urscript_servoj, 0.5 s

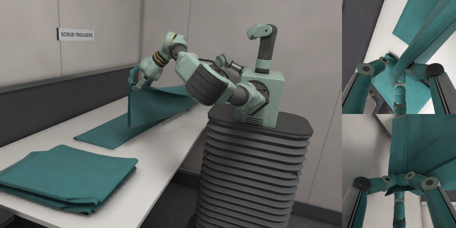R joints 132 100 -111 102 -137 88 122, 430 -661 976, 61 -28 -75, 70 63 34, 0, tips 0 -9 142, 5 -1 140, -8 5 142. L joints 130 70 -100 124 112 -93 138, 492 331 1086, 67 -5 -74, -44 -83 -34, 0, tips 0 9 144, 10 -4 144, -4 1 141. Torso joints 259. Base. Camera 44 1204 1299, 29 -91 -31, -94 -33 8
servoj([2.3124, 1.7377, -1.9455, 1.7813, -2.3897, 1.5322, 2.1210]) # right
rq_move(254) # right
set_thumb([0.000, -0.009, 0.142]) # right
set_index([0.005, -0.001, 0.140]) # right
set_middle([-0.008, 0.005, 0.142]) # right
servoj([2.2647, 1.2204, -1.7458, 2.1624, 1.9518, -1.6199, 2.4151]) # left
rq_move(255) # left
set_thumb([0.000, 0.009, 0.144]) # left
set_index([0.010, -0.004, 0.144]) # left
set_middle([-0.004, 0.001, 0.141]) # left
set_torso([0.259])
set_base([0.000, 0.000, 0.0000])

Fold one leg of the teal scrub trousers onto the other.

servoj([2.3013, 1.7911, -1.8915, 1.8244, -2.4106, 1.5829, 2.0775]) # right
rq_move(208) # right
set_thumb([0.000, 0.013, 0.127]) # right
set_index([-0.021, -0.012, 0.117]) # right
set_middle([0.021, -0.013, 0.115]) # right
servoj([2.2963, 1.2550, -1.7411, 2.2263, 1.9857, -1.6570, 2.4588]) # left
rq_move(199) # left
set_thumb([0.000, -0.016, 0.126]) # left
set_index([-0.025, 0.015, 0.112]) # left
set_middle([0.023, 0.013, 0.116]) # left
set_base([0.017, 0.000, 0.0003])
